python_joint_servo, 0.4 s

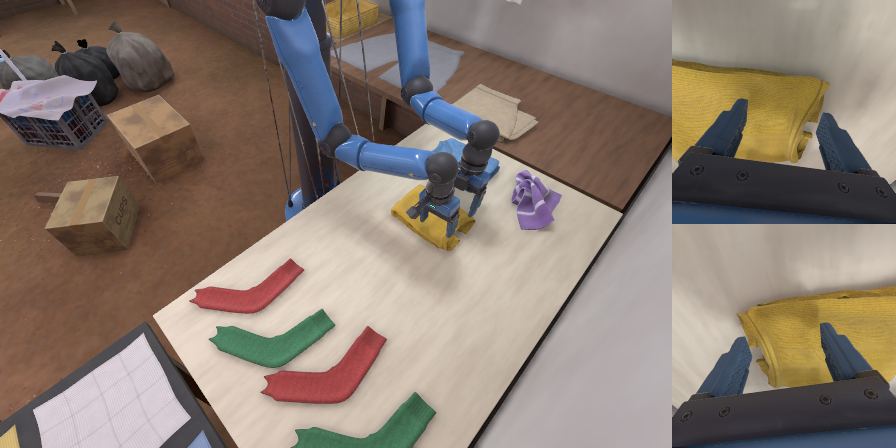R joints -9 17 91 8 -101 -80, 551 -111 814, 9 15 -98, -100 -1 -9, 78. L joints -22 22 83 6 -97 -67, 552 -3 813, 9 -16 -98, 100 0 9, 78. Torso joints 643. Base. Camera 790 -717 1566, -46 42 -78, 69 72 -2
right.servo_j([-0.155, 0.298, 1.587, 0.141, -1.767, -1.395])
right.gripper.move(0.078)
left.servo_j([-0.387, 0.386, 1.452, 0.111, -1.689, -1.166])
left.gripper.move(0.078)
torso.move(0.643)
base.move(0.000, 0.000, 0.000)

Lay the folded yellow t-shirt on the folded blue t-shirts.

right.servo_j([-0.178, 0.134, 1.845, 0.135, -1.808, -1.369])
right.gripper.move(0.067)
left.servo_j([-0.443, 0.232, 1.714, 0.086, -1.752, -1.110])
left.gripper.move(0.066)
